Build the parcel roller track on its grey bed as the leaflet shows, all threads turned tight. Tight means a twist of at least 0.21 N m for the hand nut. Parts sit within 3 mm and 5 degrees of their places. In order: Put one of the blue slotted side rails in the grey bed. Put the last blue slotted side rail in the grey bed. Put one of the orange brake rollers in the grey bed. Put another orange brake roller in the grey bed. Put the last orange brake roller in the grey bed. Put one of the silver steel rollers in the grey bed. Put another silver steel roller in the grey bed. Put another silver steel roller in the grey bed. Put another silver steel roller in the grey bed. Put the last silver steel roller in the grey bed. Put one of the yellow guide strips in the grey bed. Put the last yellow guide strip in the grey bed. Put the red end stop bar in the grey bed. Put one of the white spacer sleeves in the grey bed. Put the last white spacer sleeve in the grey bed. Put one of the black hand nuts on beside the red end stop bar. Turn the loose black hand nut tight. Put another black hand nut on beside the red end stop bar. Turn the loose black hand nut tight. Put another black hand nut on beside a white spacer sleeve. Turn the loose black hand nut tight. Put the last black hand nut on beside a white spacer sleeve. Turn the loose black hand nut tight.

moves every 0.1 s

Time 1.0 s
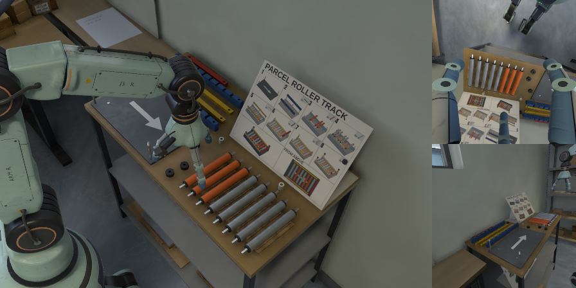C547 R486695416500600499458501591142t500418647i571541647m429541647e410607383

hold
B500501500
B501504500
B501508500
B502513500
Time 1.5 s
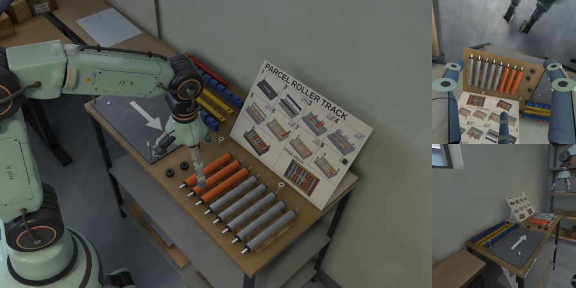C547 R486695417500600499458501591142t500418647i571541647m429541647e410607384

B502517500
B503520501
B503524501
B504527501
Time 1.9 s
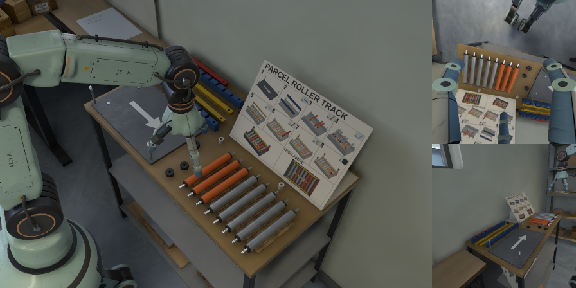C547 R483695426500600499458501591142t500418647i571541647m429541647e407607392

B504530500
B505532500
B505534501
B505536501
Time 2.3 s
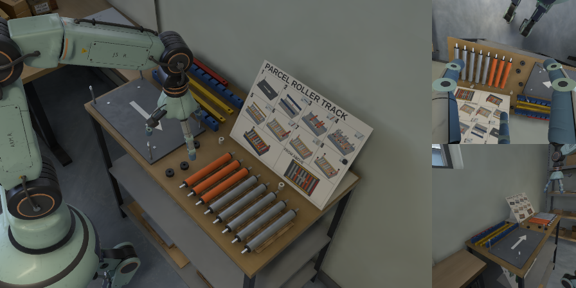C547 R479695439500600499458501591142t500418647i571541647m429541647e403607406

B505537501
B505537500
B505537500
B505538501
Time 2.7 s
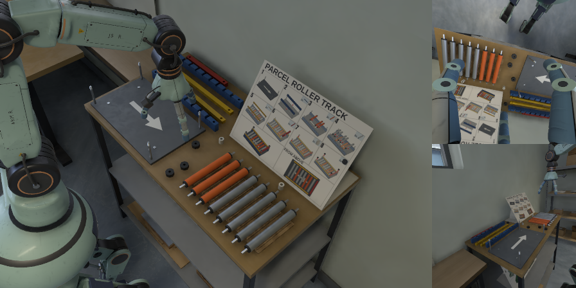C547 R474695455500600499458501591142t500418647i571541647m429541647e398607422

B505538501
B505536501
B505534501
B505533501
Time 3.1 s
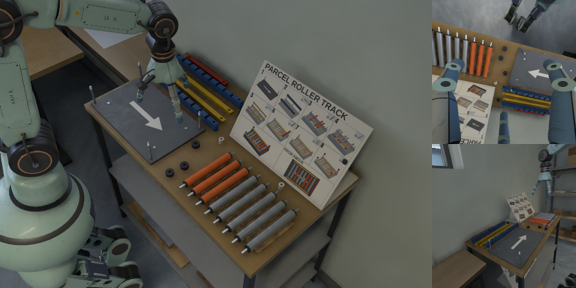C547 R469695471500600499457501590142t500418647i571541647m429541647e394607437

B504531500
B504528500
B504525500
B503521501
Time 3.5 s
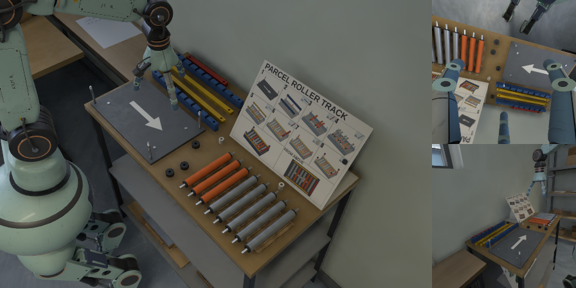C547 R465695483500600499457501590142t500418647i571541647m429541647e390607449

B502517501
B502514500
B502510500
B501506500
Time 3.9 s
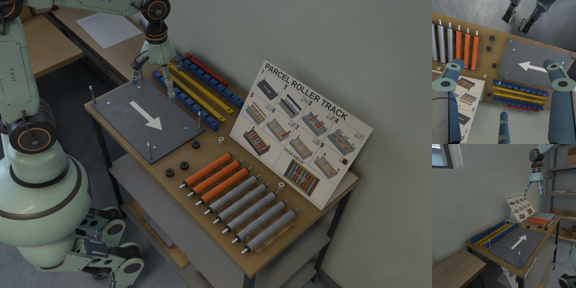C547 R463695490500600499457501590142t500418647i571541647m429541647e388607455

hold
hold
hold
hold
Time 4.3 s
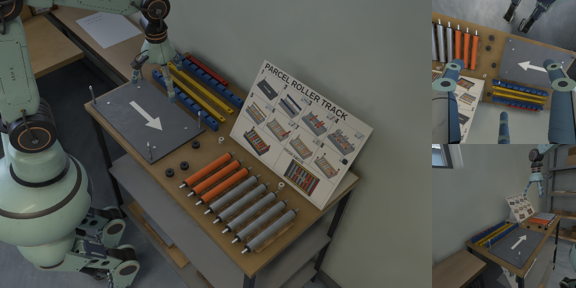C547 R463695490500600499457501590142t500418647i571541647m429541647e388607456

hold
hold
R500496501500501500500t500502500i498499500m502499500
R501494505500503500500t500512500i490494500m510494500
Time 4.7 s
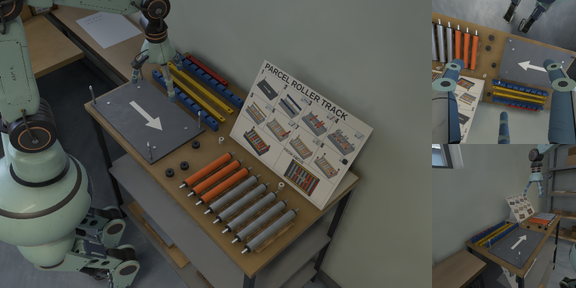C547 R463695490500600499458501591142t500419647i570540647m430540647e388607456

R502499516500509500500i490494500m510494500
R504507528500516500500t500510499i491495499m509495499
R506517540500523500500t500507499i491495499m509495499
R507524548500528501500t500505500i490495500m510495500
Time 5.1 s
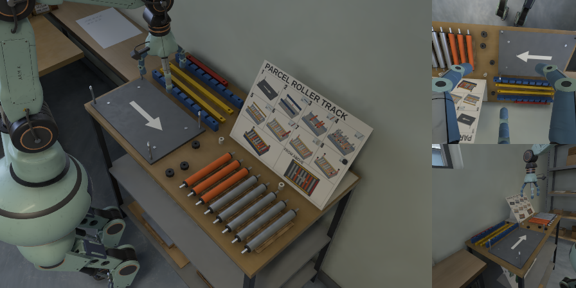C547 R465697501500600499479501598117t500433646i557533647m443533647e394608459

R508529553501531500500t500505500i489494500m511494500
R508532554501532500500t500506500i489494500m511494500
R507534554501533500500t500508500i490494500m510494500
R507534554500532500500t500509500i490494500m510494500
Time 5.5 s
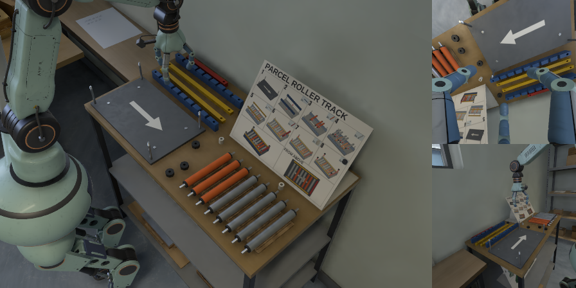C547 R468711525499600498527502596092t500441646i544526647m456526647e409614473

R508535553500531500500t500509500i490494500m510494500
R508536552501531500500t500509500i490494500m510494500
R507533545501527500500t500508500i490494500m510494500
R505528536501522500500t500512500i491494500m509494500
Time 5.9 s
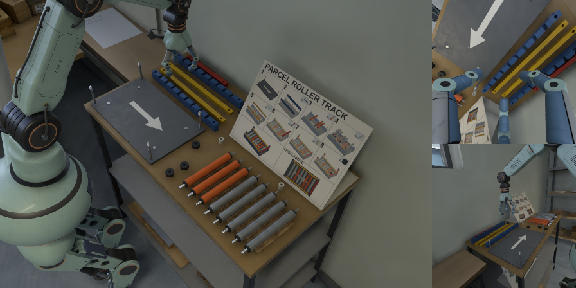C547 R471725546499600498566502575066t500452646i533519647m467519647e420625489

R503520524501514499500t500512500i496497500m504497500
R502514513501508499500t500512500i496498500m504498500
R501507506t500502500
R501502501501501500500t500506498i488493496m512493496
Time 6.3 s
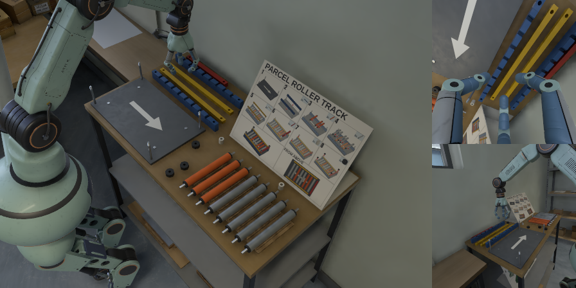C547 R472732554499600499576501565048t500465647i527515647m473515647e423630495

Rt500505500i499500500m501500500
Rt500504501
R500501500t500500501i504502501m496502501
R499505500t500501501i502501501m498501501e500505500
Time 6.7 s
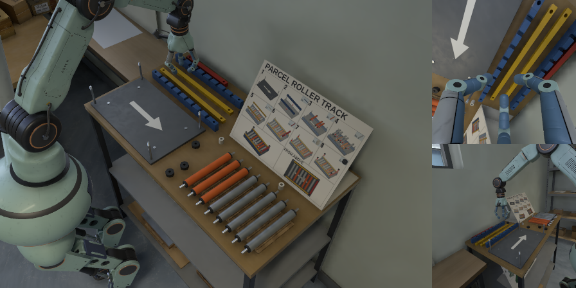C547 R472732554499600499576501565043t500469647i525515646m475514646e423630495

R499512500t500501500e500512500
R499518500e500520500
R500522500500500500500e500523500
R500526500e501524501
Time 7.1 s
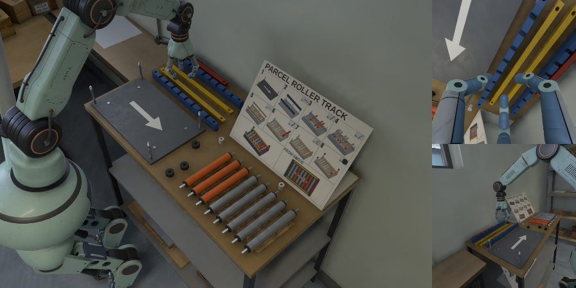C547 R472740554499600499576501565044t500470647i526515647m474515647e423638495

R500521500e500521500
R501520500e500520500
R501518500e500519499
R500519500e500519500
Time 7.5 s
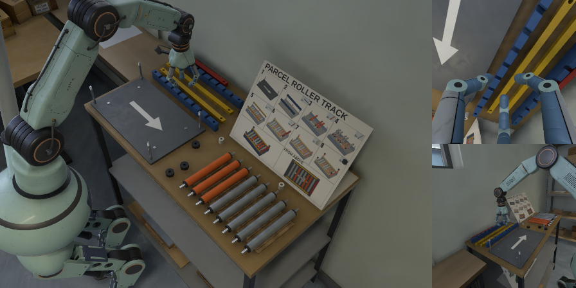C547 R472749554499600499576501565044t500470647i526515647m474515647e423647495

R500518500e500519500
R500520500e501520500
R501520501e501520500
R501518501e501519499
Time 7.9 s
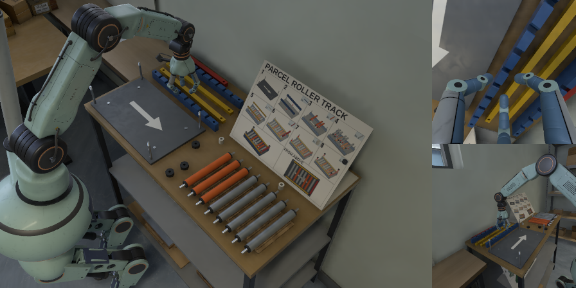C547 R472758554499600499576501565044t500470647i526515647m474515647e423655495

R500513500e499517498
hold
hold
hold
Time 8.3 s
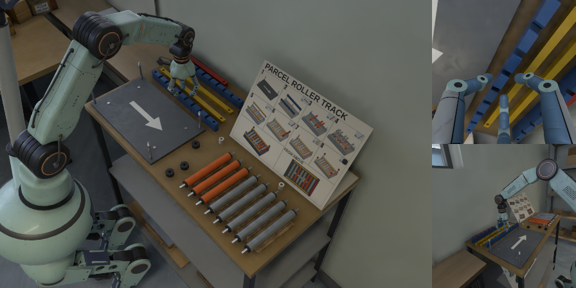C547 R472761554499600499576501565044t500470647i526515647m474515647e423660494

hold
hold
R501503498
R502506496
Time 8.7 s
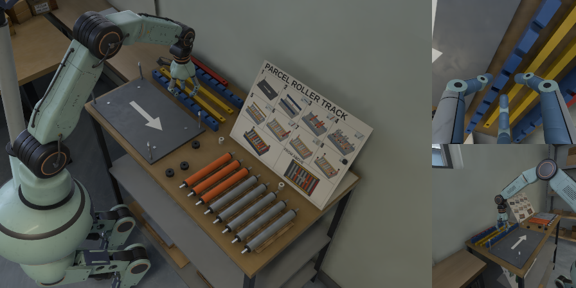C547 R473761553499600499576501565043t500470647i526515647m474515647e423660494

R501511497
R500515499
R500514500
R500510500
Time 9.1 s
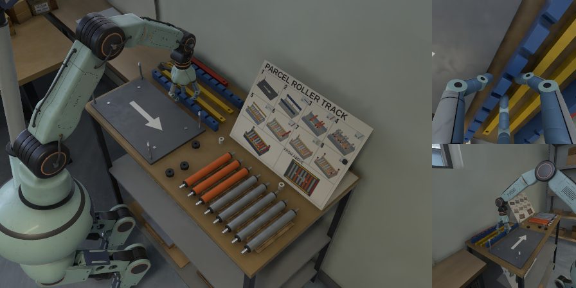C547 R473767553499600499576501565044t500470647i526515647m474515647e425661495

R500506500
hold
hold
hold
Rt500507503i497498500m503498500
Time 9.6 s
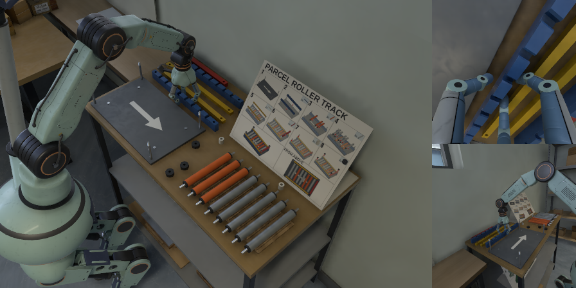C547 R473768553499600499576501565044t500470647i526515647m474515647e425662496

Rt500515498
Rt500517496
Rt500519493
Rt500518493
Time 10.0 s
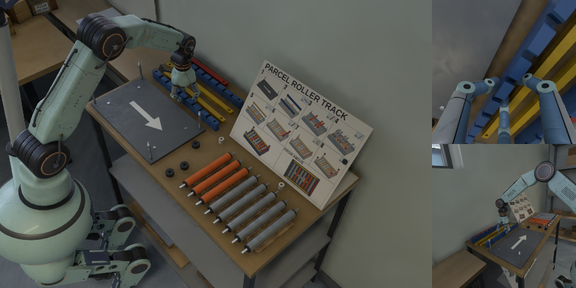C547 R473768553499600499576501565031t500484646i523515647m477514647e425662496

Rt500517492i500498499m500498499
Rt500518491i500494498m500494498
Rt500518490i500489497m500490497
Rt500518489i498487497m502487497
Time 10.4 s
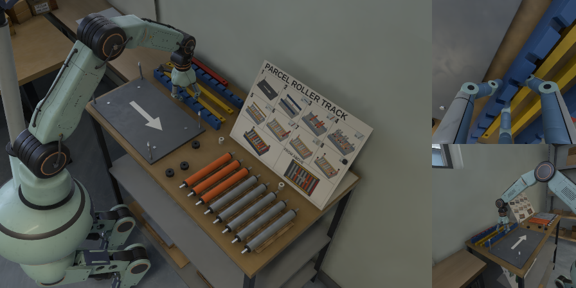C547 R473768553499600499576501565030t500490644i523518647m477518647e425662496

Ri496486496m504486496
Ri494485496m506485496
hold
R500498500
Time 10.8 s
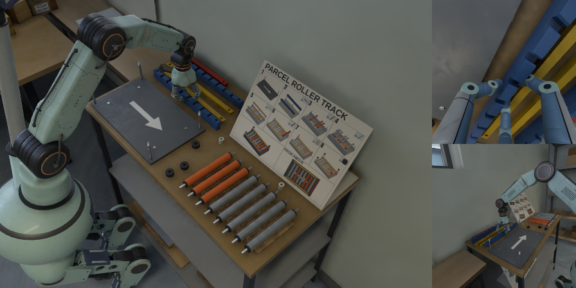C547 R473768553499600499576501565029t500490644i523518646m477518646e425662496

R500492500
R500483500
R498468499
R494454498501500499500
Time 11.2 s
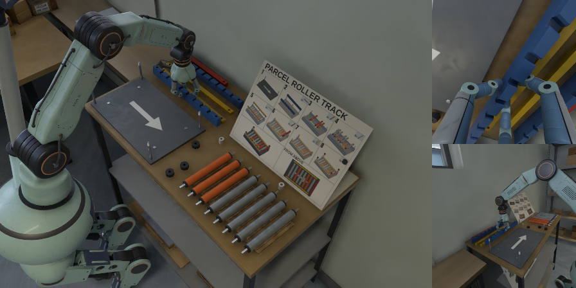C547 R473761552499600499576501565029t500490644i523518646m477518646e423659494

R485446496
R477446493501500499500
R472462492501500498500
R471482491
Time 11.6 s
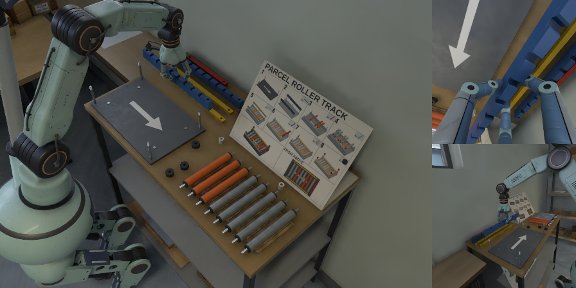C547 R464740550502600501576498565029t500490644i523518646m477518646e413648484

R481499494501500500500
R493507498
R499506500500500500500
R500502500
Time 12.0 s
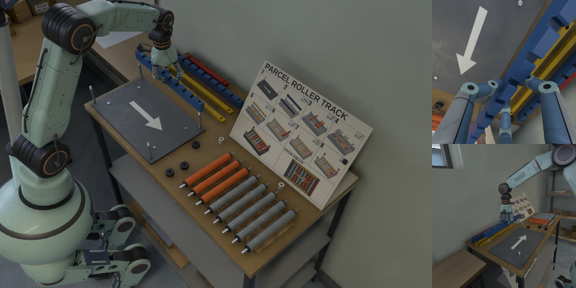C547 R459742549502600502576497565029t500490644i523518646m477518646e410646482

hold
hold
hold
R499499499501499499500
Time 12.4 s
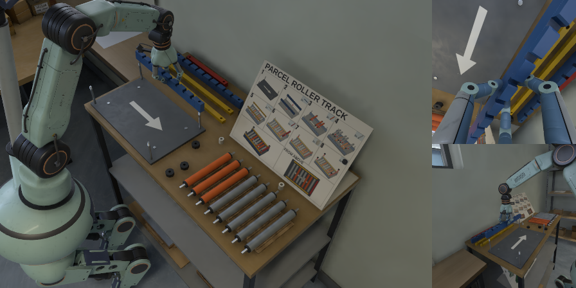C547 R459742548503600502576497565029t500490644i523518646m477518646e410646482

R496499498504498496500
R496500498505498495500
R498502498
R500504500
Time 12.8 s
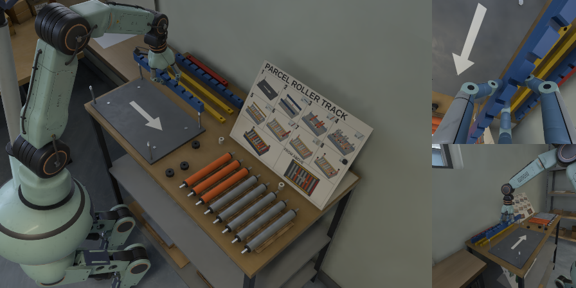C547 R458743548507599507574490566029t500490644i523518646m477518646e408644479

R500505500
R499504500
R500504500
R500504500
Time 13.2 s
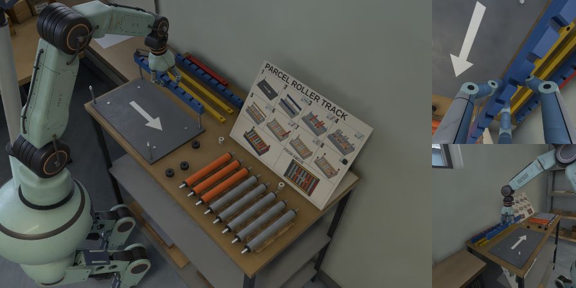C547 R458745548507600507574490566029t500490644i523518646m477518646e408645479

R500504500
R500504500
R500505500
R500505499
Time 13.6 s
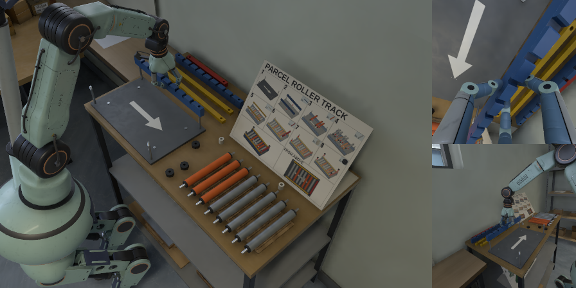C547 R458748548507600507574490566029t500490644i523518646m477518646e409645480

R500504499
R500504500
R499504500
R500499500
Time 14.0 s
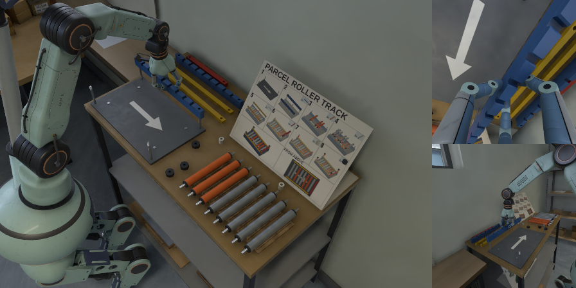C547 R458749548507600507574490566029t500490644i523518646m477518646e410646481

hold
hold
hold
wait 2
R500501499
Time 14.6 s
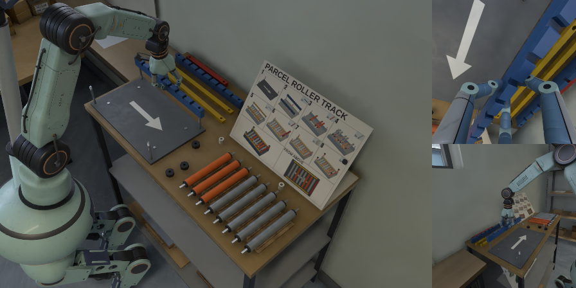C547 R458749548507600507574490566029t500490644i523518646m477518646e409646481

R500503499
R500502500
R500500501
R499499502
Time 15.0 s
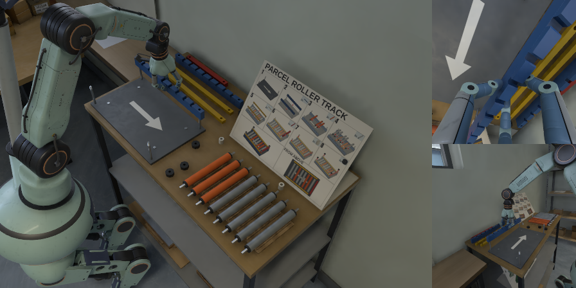C547 R458750548507600507574490566029t500490644i523518646m477518647e410646481

R498499501
R498499499
R499499498
R500499498
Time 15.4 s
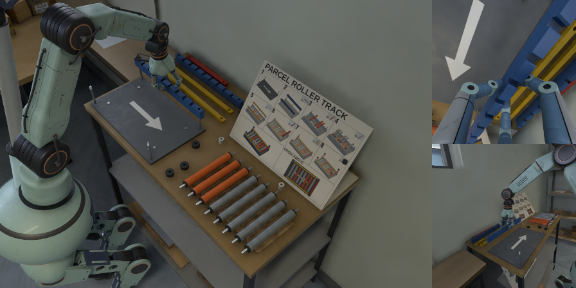C547 R458750548507599507574490566029t500490644i523518646m477518647e410646481

R501499498
R501499499
R499499500
hold
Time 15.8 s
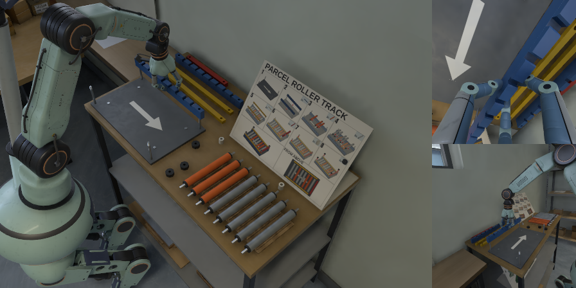C547 R458750548507600507574490566029t500490644i523518646m477518646e410646481

hold
hold
R500503500
R500508500
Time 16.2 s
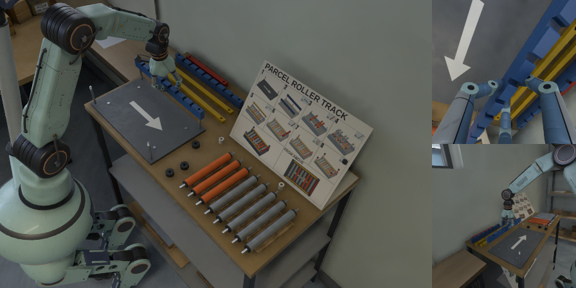C547 R458751548507600507574490566029t500490644i523518646m477518646e410646481

R500514500
R500519499
R500522499
R500522500
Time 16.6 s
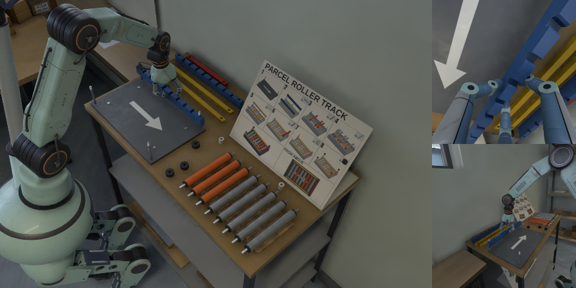C547 R458760548507600507574490566029t500490644i523518646m477518646e412648484

R499518500
R499514500
R500509500
R500505499
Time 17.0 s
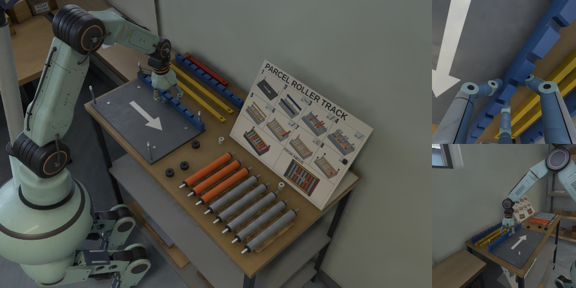C547 R458766548507600507574490566029t500490644i523518646m477518646e414650487

hold
hold
R500500501t500514492i494493497m506493497
R501500502t500505497i499496499m501496499
R503500503t500499500i501500500m499500500
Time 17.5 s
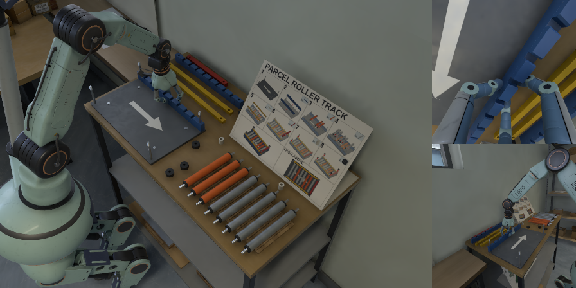C547 R458766548507600507574490566030t500489644i523519646m477519646e415651487

R504499503t500497500i503501500m497501500
Rt500496500i505502500m495502500
R502500502t500485500i506501500m494501500
Rt500483500i503498500m497498500
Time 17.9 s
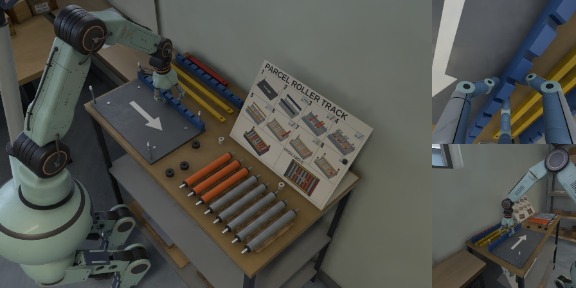C547 R459766549507600507574490566041t500481645i527520647m473519646e415651488

Rt500486501i499496500m501496500
R500499499t500496501
R500494499t500501501
R500487500i499499500m501499500
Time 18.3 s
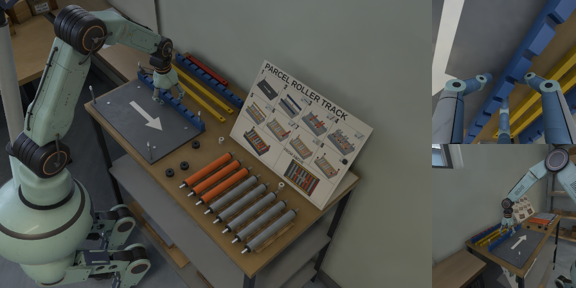C547 R459765549507600507574490566046t500469647i526516646m474516646e415651487

R503477503
R508471508i500499500
R520473518
R533479529
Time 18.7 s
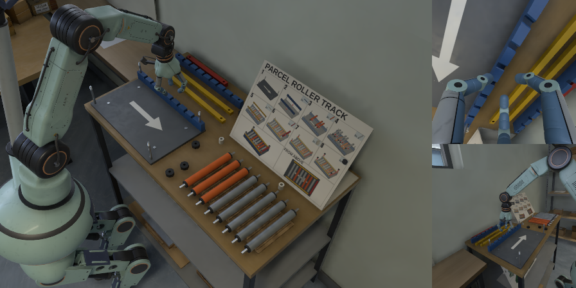C547 R463754553507599507574490566044t500470647i526515646m474515646e414650487

R542489537
R546497541
R547505541
R545511540500500500500
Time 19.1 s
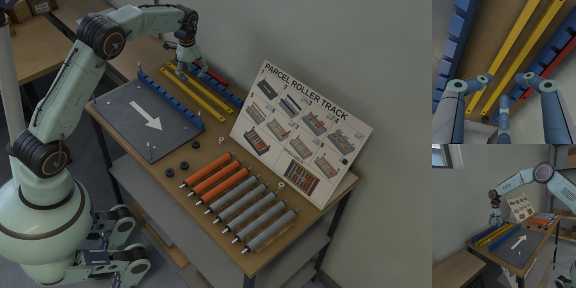C547 R482751570506600506574491566044t500470647i526515646m474515646e426666501

R537515534
R529518526
R517517515
R507514506
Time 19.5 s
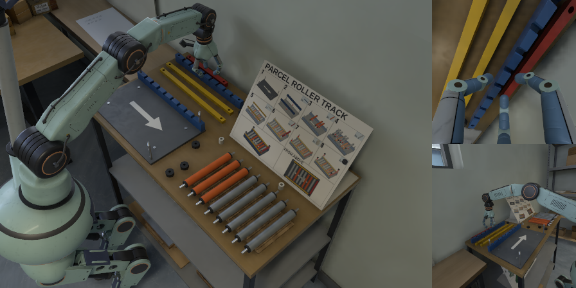C547 R495758581506600506575492566044t500470647i526515646m474515646e434687512

R502507501
hold
R500500500
hold
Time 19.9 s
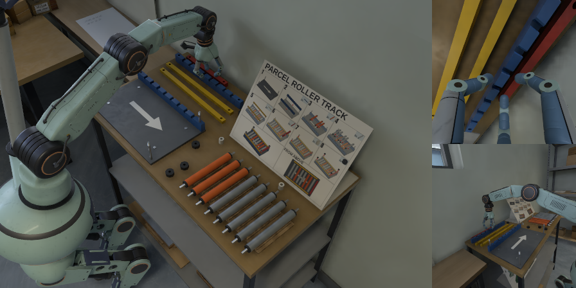C547 R495760581507600506575491566044t500470647i526515646m474515646e435688512

hold
R500503500
R500507500
R501513500
R501516500
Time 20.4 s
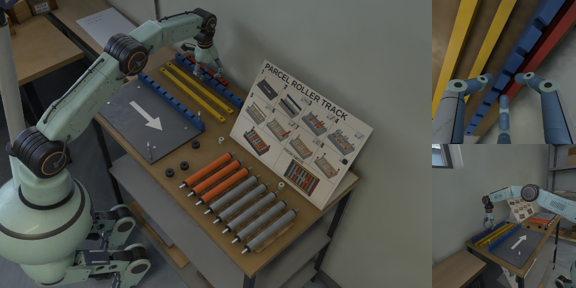C547 R495763581507600506575491566044t500470647i526515646m474515646e435688512

R500514500
R500509500500500499500
hold
R500501500
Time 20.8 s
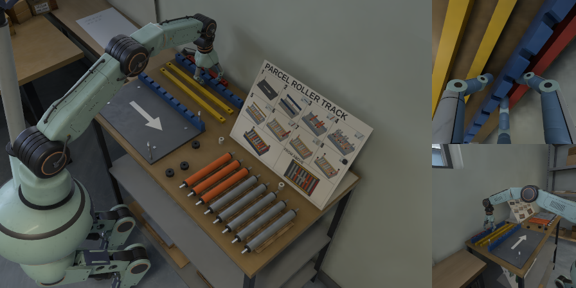C547 R495767581507600506574491566044t500470647i526515646m474515646e435689513

hold
hold
Rt500507502i497498500m503498500
Rt500515497
Rt500516496
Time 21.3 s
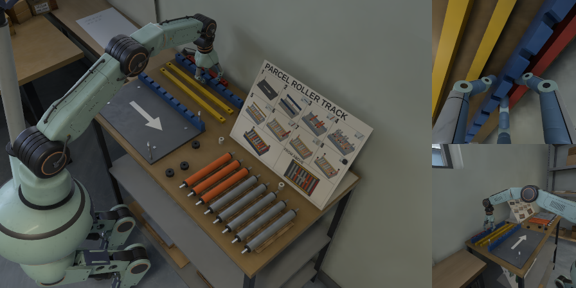C547 R495768581507600506574490566034t500480646i524514646m476514646e435689512

Rt500517494
Rt500515495
Ri499498500m501498500
Ri498495500m501495500
